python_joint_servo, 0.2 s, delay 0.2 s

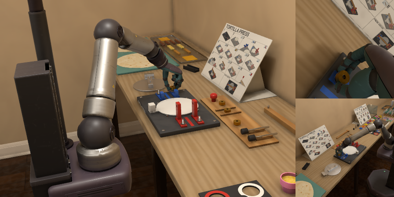R joints -63 40 -12 75 -25 41 60, 474 487 50, -1 0 -100, 98 19 -1, 20, tips 15 29 125, 24 63 126, 6 64 125, -10 43 56, -22 41 51. Torso joints 581. Base. Camera -15 -1067 682, 21 90 -39, 96 -26 -7
arm.servo_j([-1.103, 0.704, -0.217, 1.303, -0.438, 0.719, 1.046])
arm.gripper.move(0.020)
arm.move_thumb(0.015, 0.029, 0.125)
arm.move_index(0.024, 0.063, 0.126)
arm.move_middle(0.006, 0.064, 0.125)
arm.move_ring(-0.010, 0.043, 0.056)
arm.move_little(-0.022, 0.041, 0.051)
torso.move(0.581)
base.move(0.000, 0.000, 0.000)

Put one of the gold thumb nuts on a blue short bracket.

arm.servo_j([-1.207, 1.006, -0.421, 0.801, -0.287, 1.453, 1.718])
arm.gripper.move(0.005)
arm.move_thumb(0.016, 0.035, 0.123)
arm.move_index(0.023, 0.059, 0.125)
arm.move_middle(0.006, 0.061, 0.124)
arm.move_ring(-0.010, 0.043, 0.055)
arm.move_little(-0.021, 0.041, 0.051)
